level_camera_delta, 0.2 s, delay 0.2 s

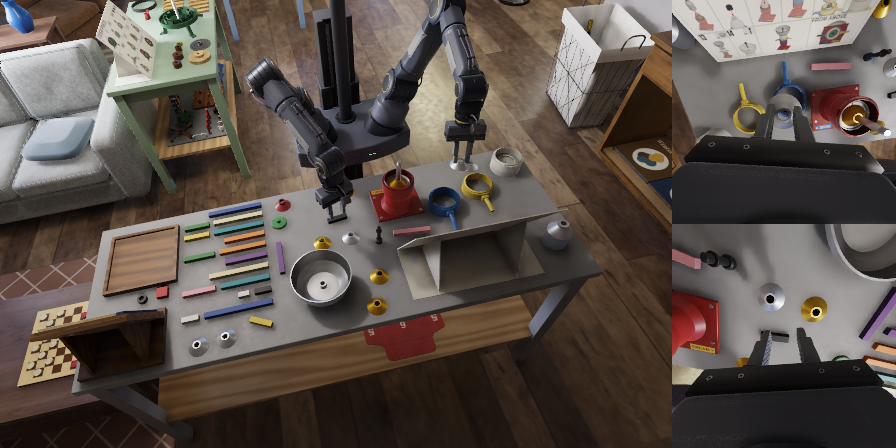R -83 1027 858, 0 100 0, -85 0 -52, 36. L 315 906 945, -1 98 -22, -100 0 3, 26. Base. Camera 1151, -6 78 62, 100 8 0

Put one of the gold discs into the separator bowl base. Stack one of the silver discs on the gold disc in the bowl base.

R444556466500519500500 L402477515500522500475 B500500500
